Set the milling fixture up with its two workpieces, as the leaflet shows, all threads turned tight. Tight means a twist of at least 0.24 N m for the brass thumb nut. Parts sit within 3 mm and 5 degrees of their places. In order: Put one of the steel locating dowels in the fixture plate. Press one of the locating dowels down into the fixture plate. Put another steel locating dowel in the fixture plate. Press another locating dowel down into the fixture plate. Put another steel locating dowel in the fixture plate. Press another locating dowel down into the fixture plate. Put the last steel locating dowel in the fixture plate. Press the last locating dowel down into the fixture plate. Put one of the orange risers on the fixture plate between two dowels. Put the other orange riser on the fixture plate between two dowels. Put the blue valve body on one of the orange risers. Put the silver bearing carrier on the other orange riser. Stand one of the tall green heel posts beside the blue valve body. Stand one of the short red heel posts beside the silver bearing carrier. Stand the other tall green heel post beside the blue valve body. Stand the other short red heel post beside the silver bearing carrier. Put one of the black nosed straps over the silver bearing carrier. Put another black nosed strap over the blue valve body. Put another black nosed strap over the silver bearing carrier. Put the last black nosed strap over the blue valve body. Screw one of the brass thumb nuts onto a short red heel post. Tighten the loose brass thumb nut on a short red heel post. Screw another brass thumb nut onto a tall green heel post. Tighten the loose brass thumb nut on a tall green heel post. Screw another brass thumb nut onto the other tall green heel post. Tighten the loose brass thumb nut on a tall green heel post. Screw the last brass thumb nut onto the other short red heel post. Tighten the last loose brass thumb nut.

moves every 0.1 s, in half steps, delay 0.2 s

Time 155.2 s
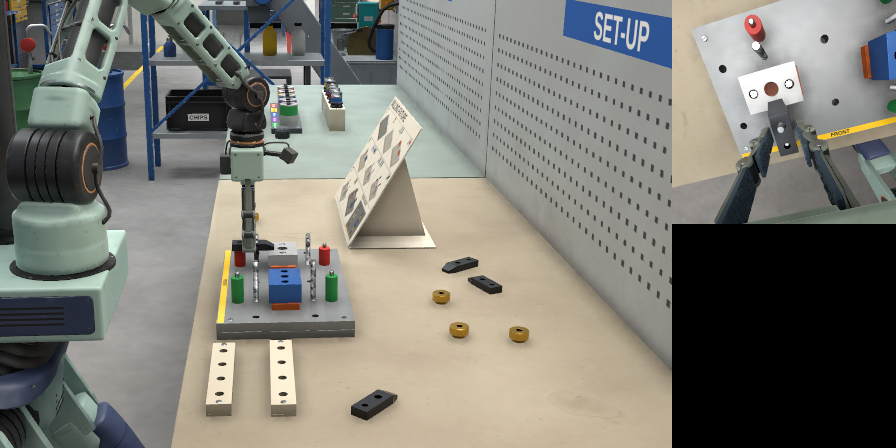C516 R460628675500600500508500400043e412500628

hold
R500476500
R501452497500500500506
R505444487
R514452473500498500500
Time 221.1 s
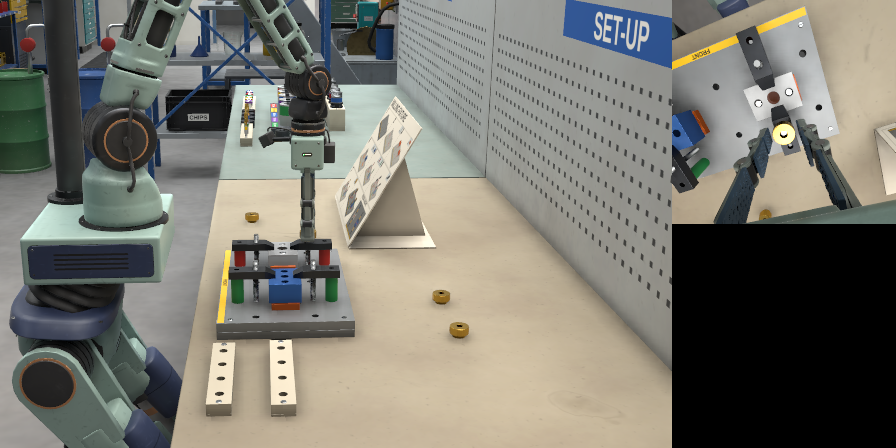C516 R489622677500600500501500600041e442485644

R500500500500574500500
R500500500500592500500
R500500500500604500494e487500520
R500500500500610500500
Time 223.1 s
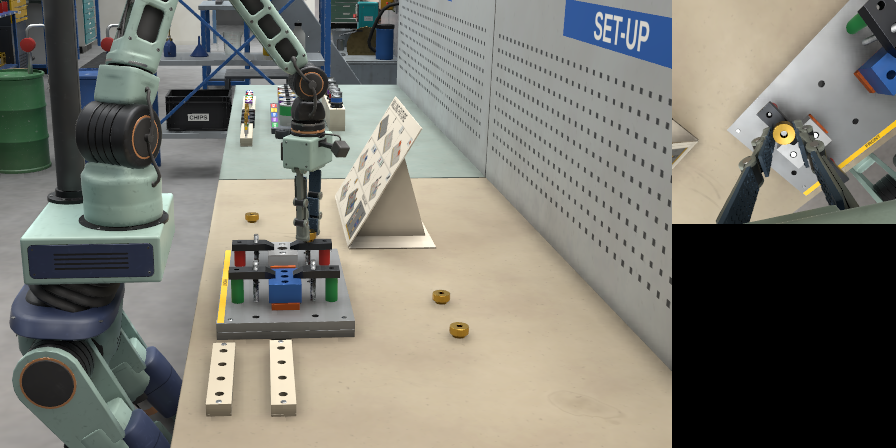C516 R489623677500600501448501415031e432487661

R498502501498612501500
R498502501498610501500
R498502501499608503500
R497502499501610502500
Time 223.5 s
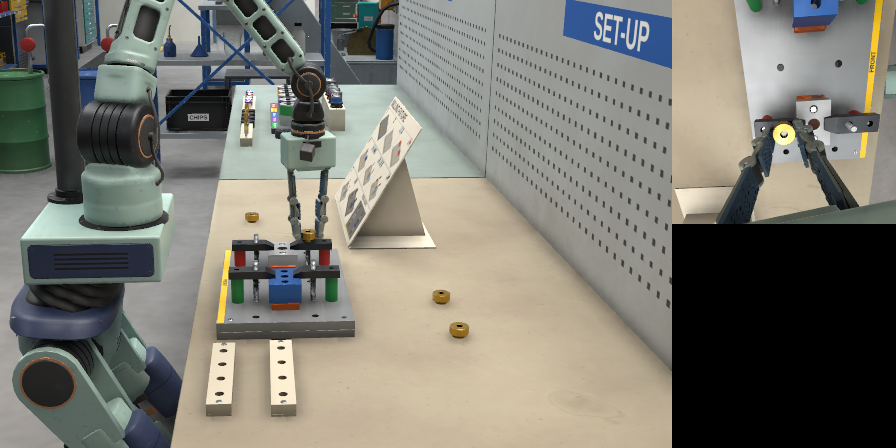C516 R489623677500600501402501483031e428489668

R497502499500610500500
R497502499498610501500e475530550
R498502501499610503500
R497502499499610503500
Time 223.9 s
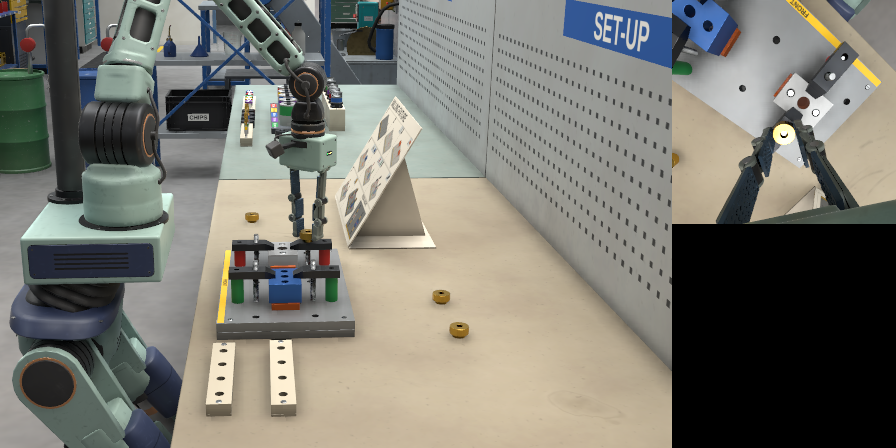C516 R489623677501600501421500561031e424493676

R497502499498602501500
R498500501498564501500
hold
hold
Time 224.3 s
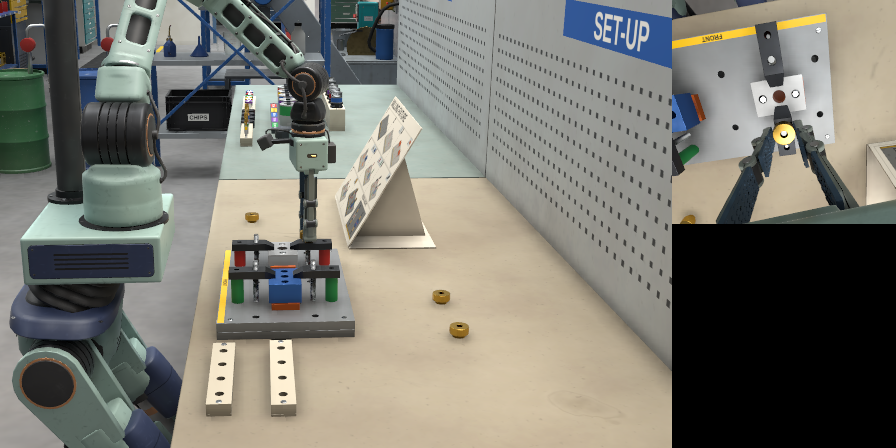C516 R489623677500600501490499600031e419500686

hold
R497500499500488500510
R497500499500474500500
R500500500500450500500
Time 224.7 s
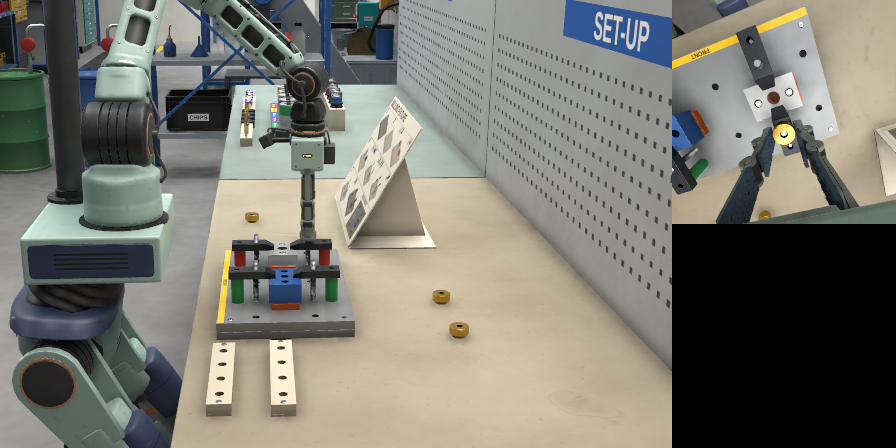C516 R489623677500600501500499600031e418501687

R502500499500426500500
R502500499500408500500
R502500499500398500500
R500500500500392500500
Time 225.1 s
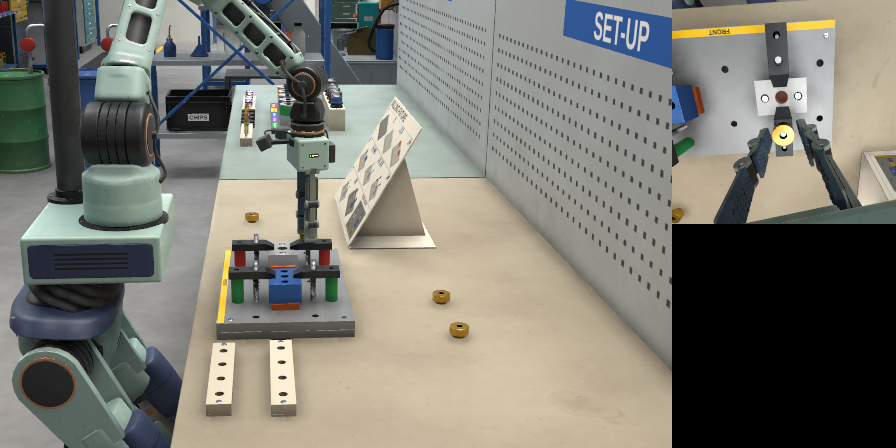C516 R489623677500600501464499593041e421497682

R500500500500392500500e517480463
R500500500500392500500
R500500500502394499500
R500500500502394499500
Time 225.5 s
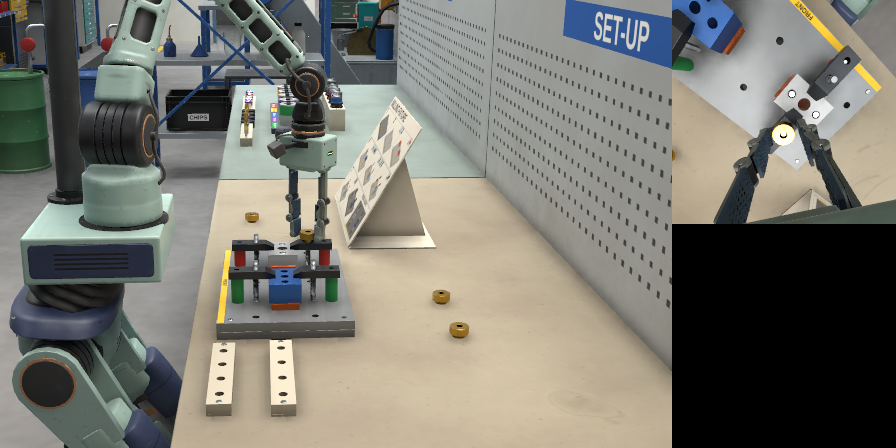C516 R489623677500600501408500539041e425492674

R500500500500390500500
R500498500500392500500
R500498500502392499500e512490474
R499500498502394499500
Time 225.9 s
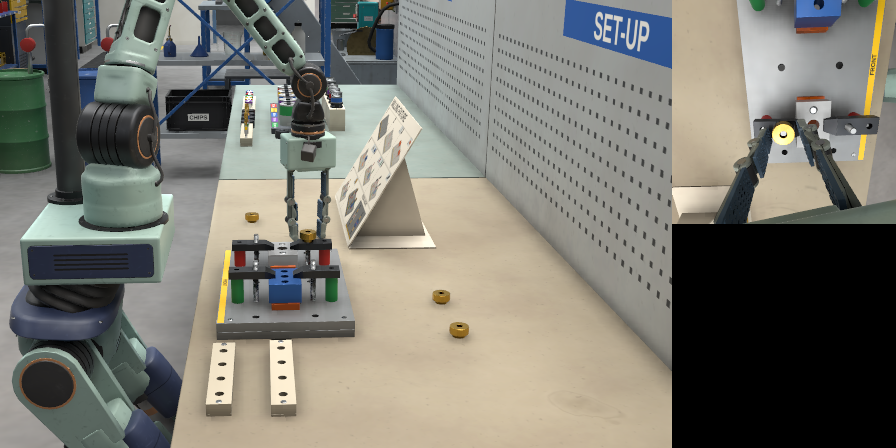C516 R489623677500600500408500460041e430489666

R500502500500394500500
R500500500500392500500
R500498500500392500500
R500500500500392500500
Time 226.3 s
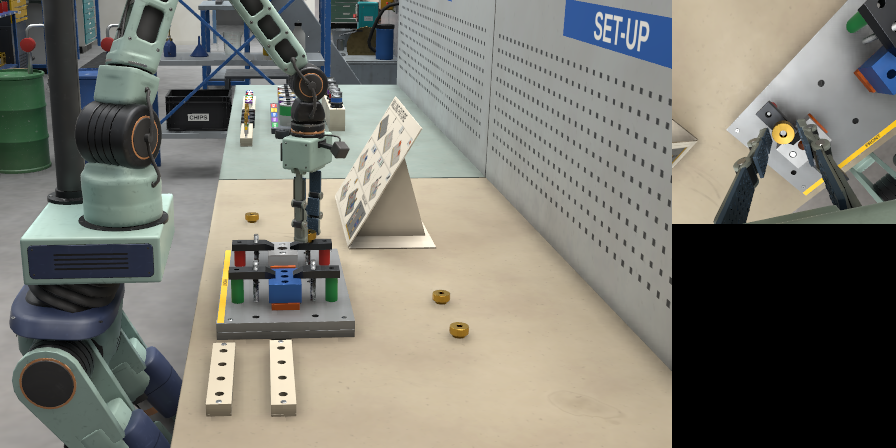C516 R489623677500600501457501410041e433487660

R500500500500400500500
R500500500500436500500
hold
hold
